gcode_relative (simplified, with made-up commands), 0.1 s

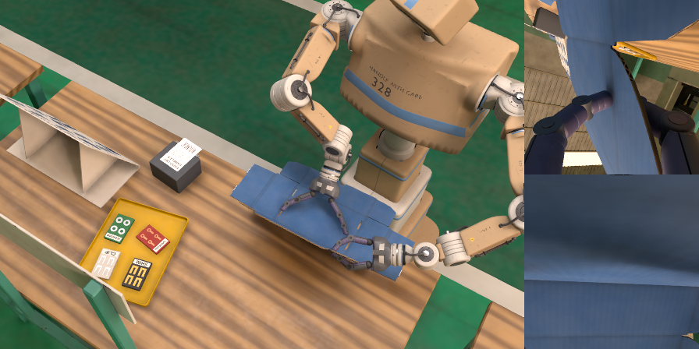R 442 -42 851, 77 19 -61, -24 97 0, 126, tips 0 -102 126, 0 103 128. L 534 89 965, 44 -87 -23, 77 50 -40, 0, tips 0 8 146, 0 -6 145. Base. Camera 1230 369 2333, -46 -36 -81, -61 79 0

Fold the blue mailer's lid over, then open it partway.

T1 G91 G1 X-0.8 Y0.0 Z0.9
T1 M100 (index) 0.0 -5.6 3.6
T2 M100 (thumb) 0.0 6.5 4.7
T2 M100 (index) 0.0 -6.4 4.8
